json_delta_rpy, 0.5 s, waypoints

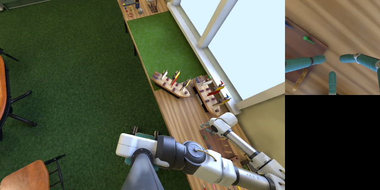R 262 -458 139, -1 0 -100, 80 59 0, 32, tips 0 -22 199, 19 11 199, -19 11 199. Base. Camera 29 0 1192, 35 8 -93, 21 -98 -1

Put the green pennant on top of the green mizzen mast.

{"arm": {"position": {"x": -69.6, "y": -60.5, "z": -83.4}, "rotation": {"roll": -0.2, "pitch": 0.0, "yaw": -5.9}, "index": {"index_x": -0.6, "index_y": 0.6, "index_z": -0.1}, "middle": {"middle_x": -0.2, "middle_y": -0.3, "middle_z": -0.1}}}
